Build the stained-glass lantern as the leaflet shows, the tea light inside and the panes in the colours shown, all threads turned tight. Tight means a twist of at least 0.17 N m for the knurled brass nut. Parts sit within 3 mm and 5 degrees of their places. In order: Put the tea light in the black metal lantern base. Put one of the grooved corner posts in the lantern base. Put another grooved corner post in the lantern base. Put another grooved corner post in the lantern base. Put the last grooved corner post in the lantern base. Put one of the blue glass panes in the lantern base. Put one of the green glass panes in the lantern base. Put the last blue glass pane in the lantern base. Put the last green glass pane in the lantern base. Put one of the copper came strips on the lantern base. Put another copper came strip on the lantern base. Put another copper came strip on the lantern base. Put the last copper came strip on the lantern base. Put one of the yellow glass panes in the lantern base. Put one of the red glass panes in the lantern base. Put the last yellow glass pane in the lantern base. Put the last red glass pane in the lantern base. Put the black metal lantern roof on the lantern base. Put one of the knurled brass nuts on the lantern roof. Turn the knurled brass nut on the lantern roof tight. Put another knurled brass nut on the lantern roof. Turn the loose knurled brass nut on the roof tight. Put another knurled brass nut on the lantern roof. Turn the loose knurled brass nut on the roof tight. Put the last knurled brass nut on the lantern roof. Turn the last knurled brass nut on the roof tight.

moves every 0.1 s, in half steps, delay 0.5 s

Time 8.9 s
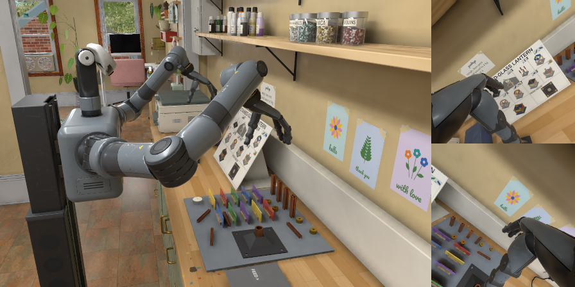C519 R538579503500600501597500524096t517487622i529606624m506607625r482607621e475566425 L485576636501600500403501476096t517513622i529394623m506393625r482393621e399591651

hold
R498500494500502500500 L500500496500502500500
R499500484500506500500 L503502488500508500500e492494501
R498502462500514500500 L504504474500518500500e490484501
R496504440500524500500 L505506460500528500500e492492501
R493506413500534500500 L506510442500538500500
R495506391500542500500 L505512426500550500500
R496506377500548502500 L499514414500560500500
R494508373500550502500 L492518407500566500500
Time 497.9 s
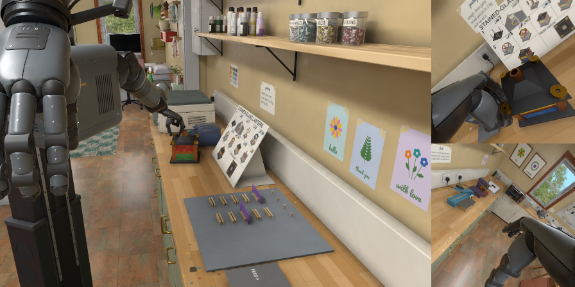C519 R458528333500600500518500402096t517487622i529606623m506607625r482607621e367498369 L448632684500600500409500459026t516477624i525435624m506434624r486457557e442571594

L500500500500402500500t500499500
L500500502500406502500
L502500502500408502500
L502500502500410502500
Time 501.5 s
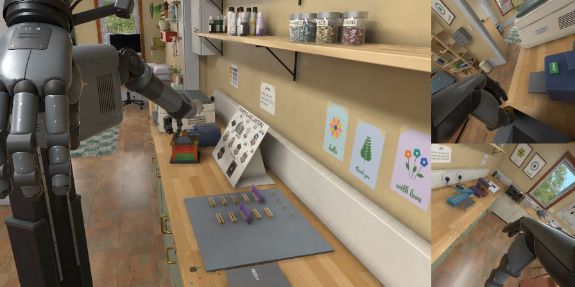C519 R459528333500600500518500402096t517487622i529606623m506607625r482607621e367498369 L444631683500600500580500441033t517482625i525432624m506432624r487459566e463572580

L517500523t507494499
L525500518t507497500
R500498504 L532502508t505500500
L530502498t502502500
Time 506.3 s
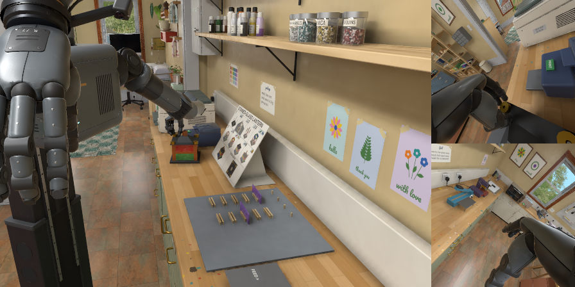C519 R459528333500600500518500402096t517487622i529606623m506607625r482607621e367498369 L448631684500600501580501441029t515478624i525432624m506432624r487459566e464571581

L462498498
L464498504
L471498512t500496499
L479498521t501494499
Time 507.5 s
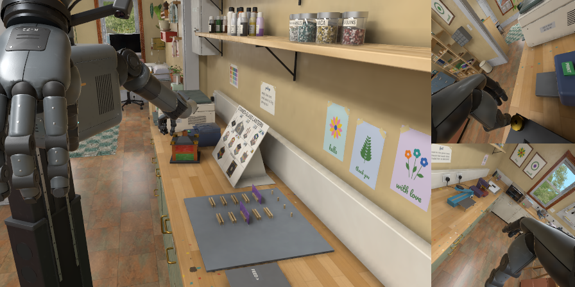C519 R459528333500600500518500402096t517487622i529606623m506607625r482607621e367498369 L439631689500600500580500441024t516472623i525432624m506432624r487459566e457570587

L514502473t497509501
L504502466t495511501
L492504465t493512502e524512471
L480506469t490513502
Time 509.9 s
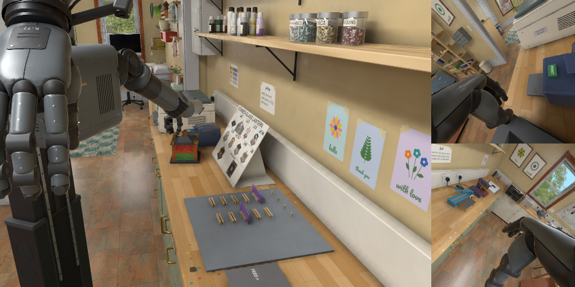C519 R459528333500600500518500402096t517487622i529606623m506607625r482607621e367498369 L447631686500600501580501441027t521476623i525432624m506432624r487459566e462571582

L491500521t504495499
L500500526t505494499
L508500527t505495500
L519502523t506497500
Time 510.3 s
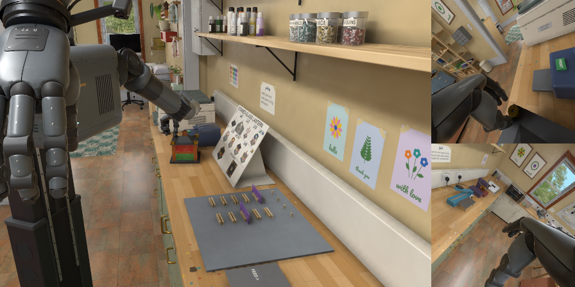C519 R458528333500600500518500402096t517487622i529606623m506607625r482607621e367499369 L440631685500600500580500441031t513480624i525432624m506432624r487459566e462572581

L529502514
R502500500 L530500502t500501500
L527498490t499503501
L519498479t498505501
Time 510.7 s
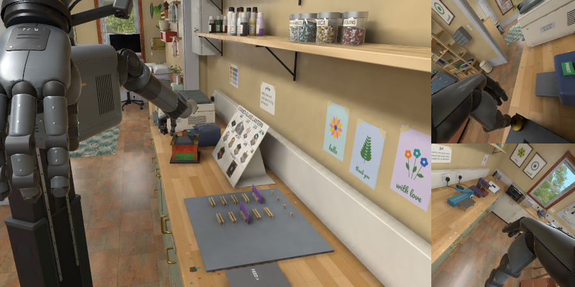C519 R459528333500600500518500402096t517487622i529606623m506607625r482607621e367499369 L439631689499600500580501441025t514474623i525432624m506432624r487459566e457570587

L516500471t497507501
L514504463t495508501
L512506465t494509501
L503504480t494507501
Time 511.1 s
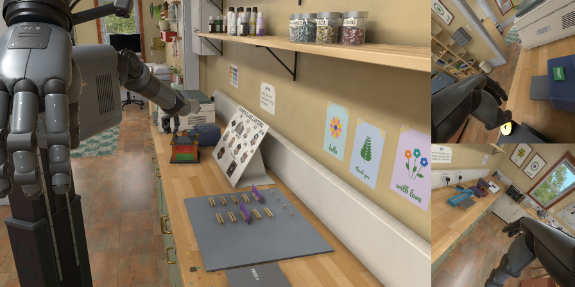C519 R459527334500600500518500402096t517487622i529606623m506607625r482607621e367498369 L444631691499600500581501441021t519470623i525432624m506432624r487459566e458568588

Lt499501500
R500498504 Lt501498500
L498502502t501497500
Lt501497500
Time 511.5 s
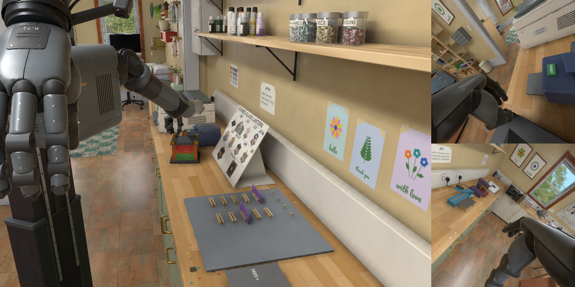C519 R459528333500600500518500402096t517487622i529606623m506607625r482607621e367498369 L448631685500600501580500441025t518474623i525432624m506432624r487459566e463571581

hold
L500500500
L498500500
hold
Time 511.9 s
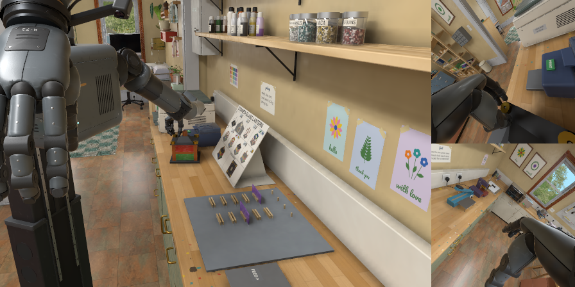C519 R459528333500600500518500402096t517487622i529606623m506607625r482607621e367499369 L448631684500600500580501441028t516477624i525432624m506432624r487459566e463571581

hold
R500500500
L498500500
L482498497
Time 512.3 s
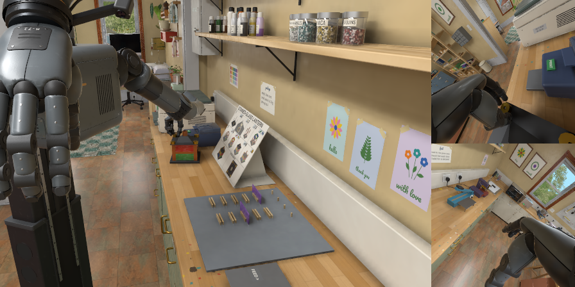C519 R459528333500600500518500402096t517487622i529606623m506607625r482607621e367499369 L448631684500600500580501441026t516474624i525432624m506432624r487459566e463571581

L466498496
L462498500
L465498508e494496508
L471498516t500494499
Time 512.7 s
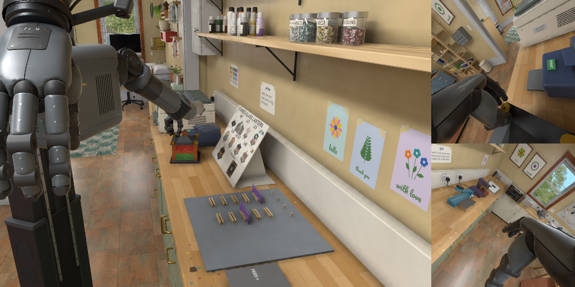C519 R459528333500600500518500402096t517487622i529606623m506607625r482607621e367499369 L448632684500600500580501441025t516474624i525432624m506432624r487459566e463571581

L480498525t502493499
L492500530t503493499
L506500528
L517500523
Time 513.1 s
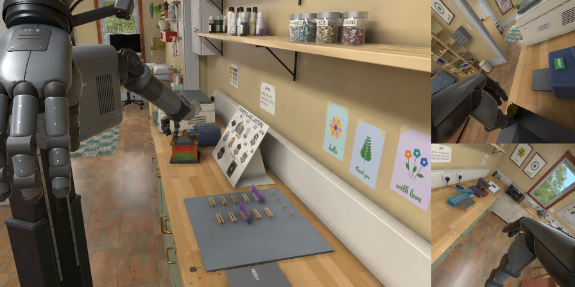C519 R459528333500600500518500402096t517487622i529606623m506607625r482607621e367498369 L441631684500600500580500440030t515479624i525432624m506432624r487459566e462572581

R500500500 L523500517t503499500
L528500506t500502500
L526498496
L523500485t499505501
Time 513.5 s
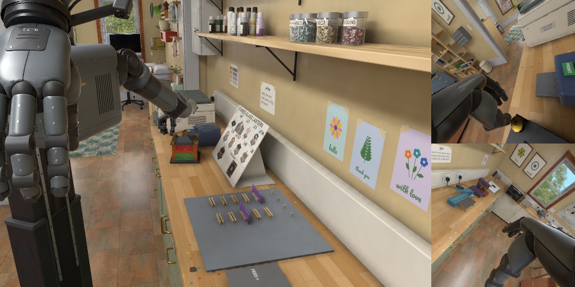C519 R459528333500600500518500402096t517487622i529606623m506607625r482607621e367498369 L439631689500600500580500441024t515473623i525432624m506432624r487459566e458570586

L517504477t499507501
L518506467t498509502
L518506461t495513503
L512506467t492514503
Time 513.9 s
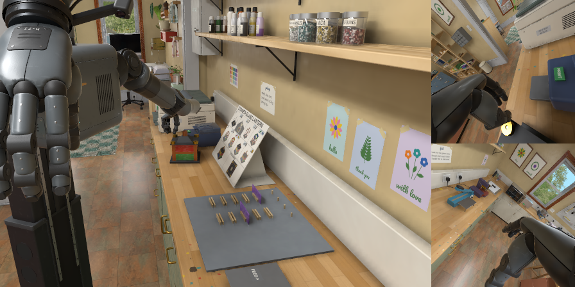C519 R458528333500600500518500402096t517487622i529606623m506607625r482607621e367498369 L444631691499600501581501441020t518469622i525432624m506432624r487459566e457568588

Lt492512501
L494498498t498501500
R500498504
Lt501498500
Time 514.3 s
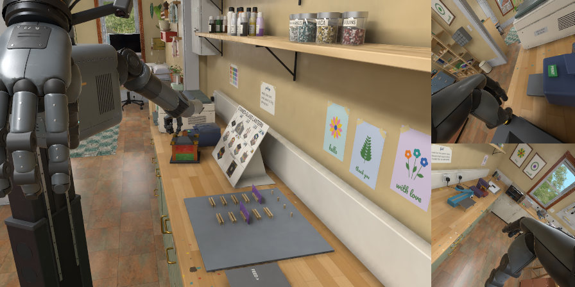C519 R459528334500600500518500402096t517487622i529606623m506607625r482607621e367498369 L448631685500600500581500441025t519474624i525432624m506432624r487459566e462570583

Lt501498499
Lt501497499
hold
R498500498 Lt501499500
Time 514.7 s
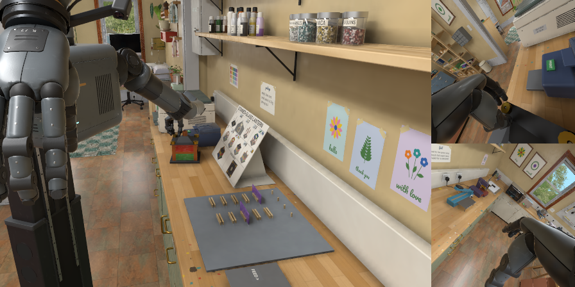C519 R458528333500600500518500402096t517487622i529606623m506607625r482607621e367498369 L448631684500600501580501441029t515478624i525432624m506432624r487459566e463571581

L500500500
hold
hold
hold
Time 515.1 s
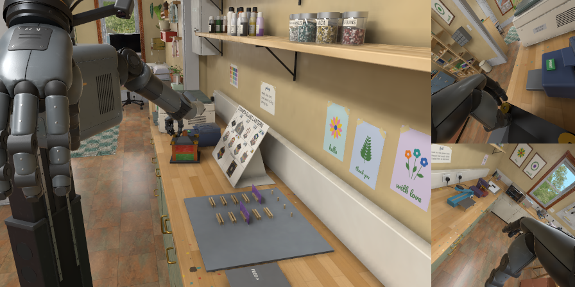C519 R459528333500600500518500402096t517487622i529606623m506607625r482607621e367498369 L448631684500600500580501441026t516475623i525432624m506432624r487459566e463571581

L500502500
L500504500
hold
L500504502
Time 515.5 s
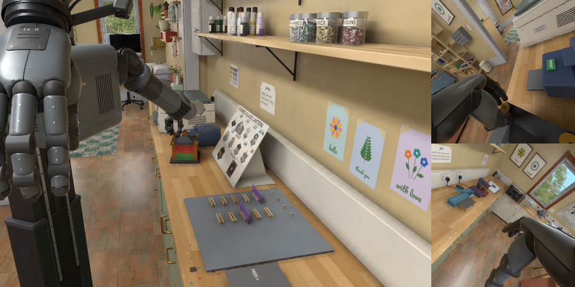C519 R459528333500600500518500402096t517487622i529606623m506607625r482607621e367498369 L448632684500600500580501441026t517475623i525432624m506432624r487459566e463571581

Lt500498500i500502500m500502500
Lt500496500i500504500m500504500
hold
Lt500496500i500504500m500504500
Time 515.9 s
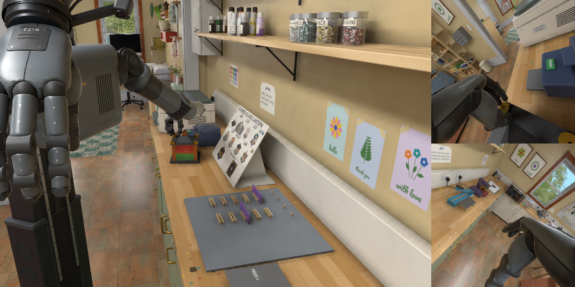C519 R459528333500600500518500402096t517487622i529606623m506607625r482607621e367498369 L448632684500600500580501441026t517475623i525432624m506432624r487459566e463571581

L498500500t500501500i500504500m500504500
Lt500496499i500502499m500501499
Lt501485496i500506498m500505498r500500498
Lt503474491i499510496m500509495r500500497
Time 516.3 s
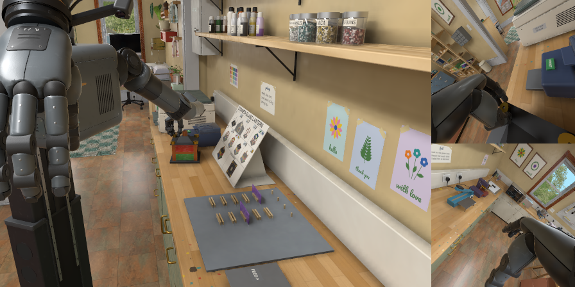C519 R459528333500600500518500402096t517487622i529606623m506607625r482607621e367498369 L448632684500600500580501441020t517472623i525435624m506435624r487459566e462571581

Lt503472490i499512496m500511495
Li499513496m500512495r500500497
Lr500500497
hold
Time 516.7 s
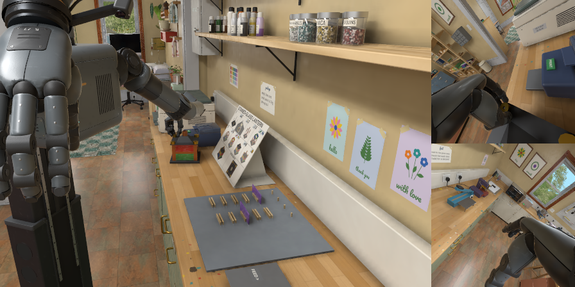C519 R459528333500600500518500402096t517487622i529606623m506607625r482607621e367498369 L448632684500600500580500441018t517471623i525437624m506437624r487459566e463571581

Lt504474490r500500497
L498500500500502500500
L498500500500516500500
L500500500500530500500r500499498
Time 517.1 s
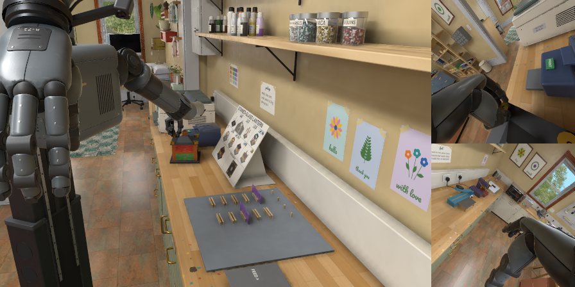C519 R459528333500600500518500402096t517487622i529606623m506607625r482607621e367498369 L448632684500600500580501440015t516469623i525438624m506438624r487459561e463571581

L500500500500538500500e517506479
L500500502500538500500
L500498502500524500500r500499499
hold
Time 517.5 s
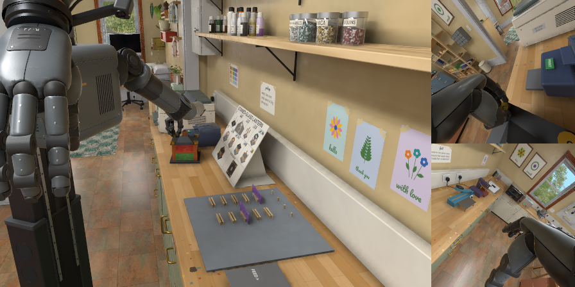C519 R459528333500600500518500402096t517487622i529606623m506607625r482607621e367498369 L448632684499600500578501437015t517469623i525438624m506438624r487459559e463572580

hold
L500500502502502500500t499474490i499514495r500499499
hold
hold
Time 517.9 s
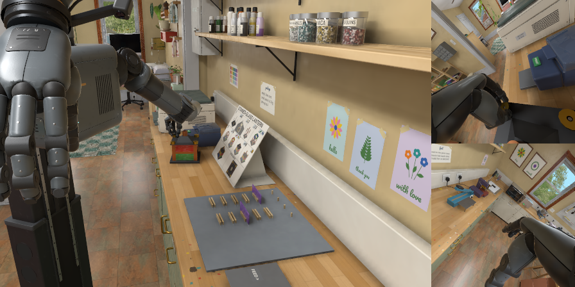C519 R459528333500600500518500402096t517487622i529606623m506607625r482607621e367499369 L448632684500600500561500421014t520469623i525437624m506439624r487458557e466573577

L500500504500516500500
L500500502500532500500
L502498502500540500500
L502498504500540498500t497475490
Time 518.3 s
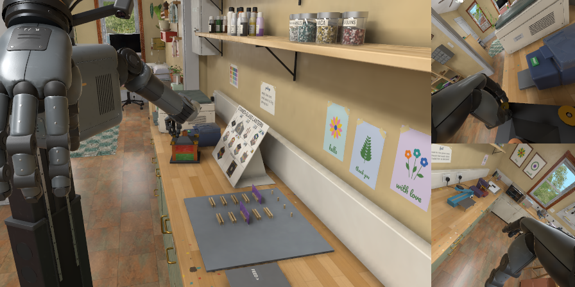C519 R459528333500600500518500402096t517487622i529606623m506607625r482607621e367498369 L448632684499600501560501420014t519469623i525437624m506439624r486457556e466573576

L502498504500526498500
L504498504
hold
L504498502502502500500
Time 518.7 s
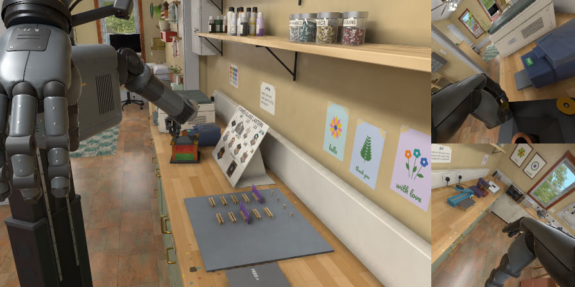C519 R459528333500600500518500402096t517487622i529606623m506607625r482607621e367499369 L448632684499600500544501410014t520469623i525437624m506439624r486457556e467573575

hold
hold
L504498504500518500500
R500500500 L504498502500534500500t496475490m500509496e506490506
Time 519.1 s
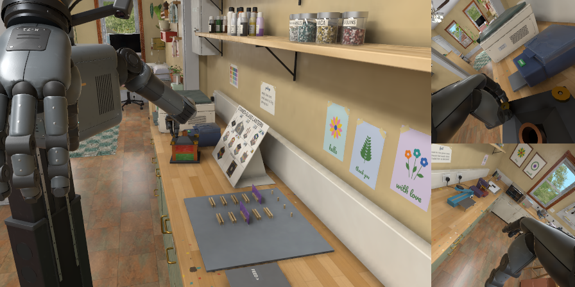C519 R459528333500600500518500402096t517487622i529606623m506607625r482607621e367498369 L448632684500600500535500406014t519469623i525437624m506439624r486457556e467573575

L506498502500542498500
L506498504500540498500
L508498504500526500500
hold
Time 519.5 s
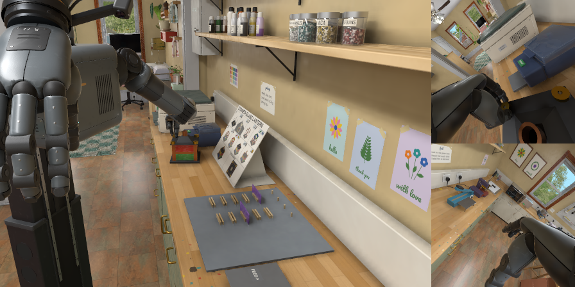C519 R459528333500600500518500402096t517487622i529606623m506607625r482607621e367498369 L448632684499600500530501405014t519469623i525437624m506440624r486457556e467573574

L506498502500504498500
hold
hold
L508498503500518498500
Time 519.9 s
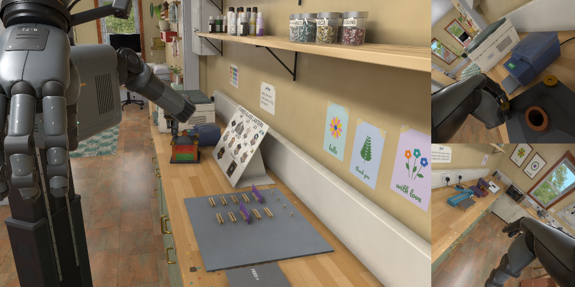C519 R458528333500600500518500402096t517487622i529606623m506607625r482607621e367498369 L447633684499600500506500400015t518469623i525437624m506440624r486457556e467572576

L508498503500536500500
L508498503500542500500
L508498503500540498500
L508498503500528498500t495475490
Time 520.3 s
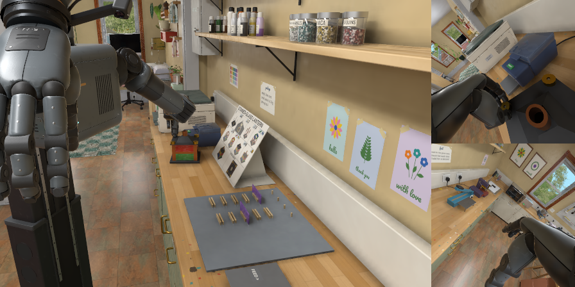C519 R458528333500600500518500402096t517487622i529606623m506607625r482607621e367498369 L447633684499600500506500400015t518469623i525437624m506440624r486457556e467572576

hold
hold
Lt505475491i499518494m500508496
L510498499500504498500
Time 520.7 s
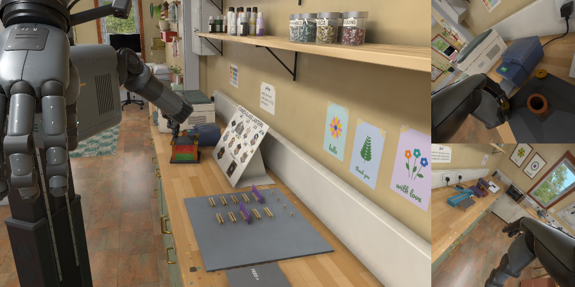C519 R458528333500600500518500402096t517487622i529606623m506607625r482607621e367498369 L447633684499600500481500402015t519469623i525436625m506440624r486457556e464574578

L510498499500518498500
L510498499500534498500t508475491m500508497
R502500500 L510498499500542500500e479498521
L512498499498540500500
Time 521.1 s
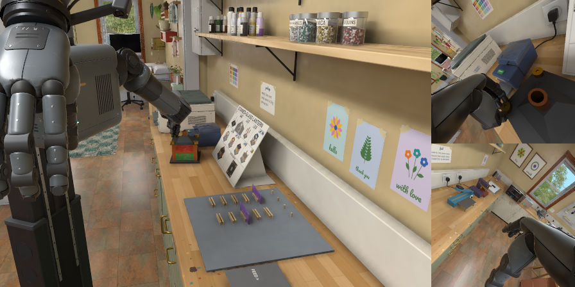C519 R458528333500600500518500402096t517487622i529606623m506607625r482607621e367498369 L447633684499600501476500403011t510467622i525437625m506442623r486457556e463574578

L512498497498526498500
Lt504473490m500504497
R504502496
hold
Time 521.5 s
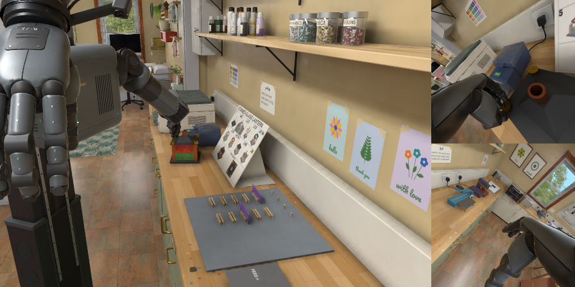C519 R458528333500600500518500402096t517487622i529606623m506607625r482607621e367498369 L447633684499600501458501409011t513468623i525436625m506444623r486457556e460574581

L514498495500506500500
L512498495500520500500t505474490i498520493
L512498495498534498500e465512512
L512498493498542498500e457510517
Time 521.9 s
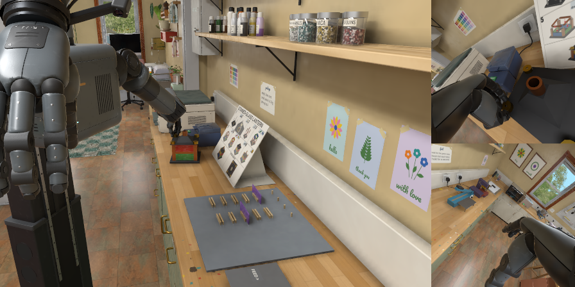C519 R458527334500600500518500402096t517487622i529606623m506607625r482607621e367498369 L447633685500600501449501414012t514468623i525436625m506444623r486457556e458574583

L511498491498540500500
L511500491498526498500i498522492m500504499
hold
Li498524491m500500501
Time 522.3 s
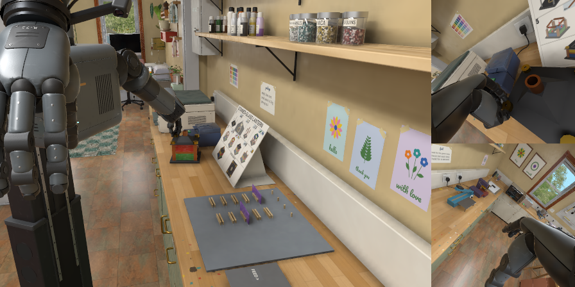C519 R458527334500600500518500402096t517487622i529606623m506607625r482607621e367498369 L447632685500600501439501420012t516468623i525435626m506444623r486457556e454575584

L513502487
Lt505484494i499518494
Lt502495499i500506499
L513502487496500498500t500501500i500499500
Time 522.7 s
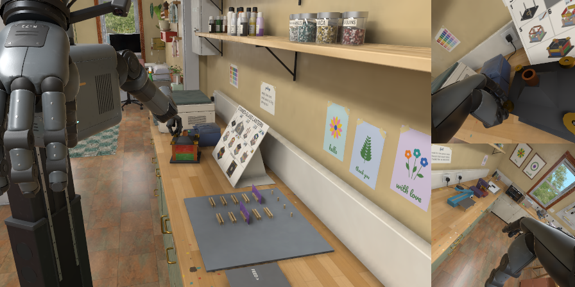C519 R458527334500600500518500402096t517487622i529606623m506607625r482607621e367498369 L447632686500600502426501432007t514464622i525434626m506447622r486457556e449575587

L513502487496498498500t500502500i500499500m500499500
L511502489498498498500t501502500i500499500m500498500
L509502489498498500500t501502500i500498500m500497500
R504502496 L509500491t501506500i500496499m500491501r500501502
Lt502507501m500487502r500501505
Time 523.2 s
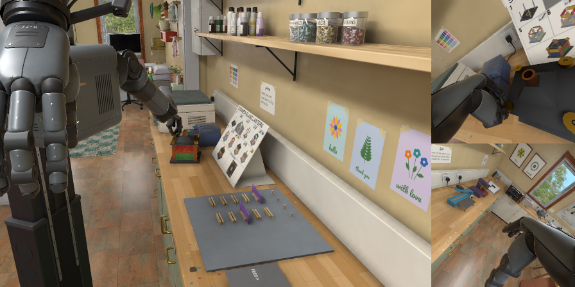C519 R458527334500600500518500402096t517487622i529606623m506607625r482607621e367498369 L447632685500600501427501432009t513465622i525433626m506446622r486457556e449575587

Lt502505501i500499499m500484503r500501505
R504502498 L510500493498500498500t502503501i500502499m500483503r500501505
Li500503499m500496501r500501505
L500498500t501501501m500502501r500501504
